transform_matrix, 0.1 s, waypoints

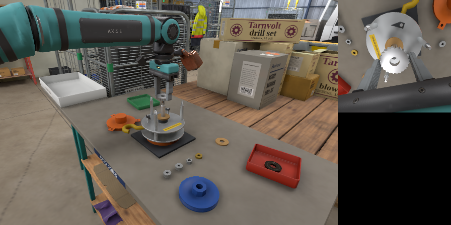R 713 5 193, 0 0 -100, 2 100 0, 56. Base. Camera 260 -521 454, 61 66 -43, 74 -67 2
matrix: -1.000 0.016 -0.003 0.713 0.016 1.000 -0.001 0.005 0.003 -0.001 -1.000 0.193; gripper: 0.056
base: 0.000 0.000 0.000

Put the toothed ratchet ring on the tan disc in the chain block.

matrix: -1.000 0.010 0.000 0.713 0.010 1.000 0.000 0.005 0.000 0.000 -1.000 0.173; gripper: 0.050
